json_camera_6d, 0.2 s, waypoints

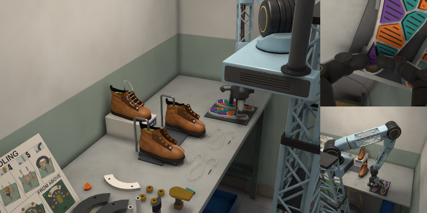R 399 34 1911, 2 87 50, 9 -50 86, 10, tips 0 -20 159, 30 113 166, 0 13 161, -30 112 167. Camera 945, -3 -89 -45
{"arm": {"position": [0.399, 0.034, 1.911], "rotation": [-0.996, -0.028, 0.089, 0.091, -0.496, 0.864], "gripper": 0.010, "thumb": [0.000, -0.020, 0.159], "index": [0.030, 0.113, 0.166], "middle": [0.000, 0.013, 0.161], "ring": [-0.030, 0.112, 0.167]}}

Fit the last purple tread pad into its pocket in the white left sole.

{"arm": {"position": [0.399, 0.041, 1.913], "rotation": [-0.996, -0.030, 0.087, 0.090, -0.495, 0.864], "gripper": 0.000, "thumb": [0.000, -0.017, 0.157], "index": [0.030, 0.112, 0.167], "middle": [0.000, 0.008, 0.158], "ring": [-0.030, 0.112, 0.167]}}
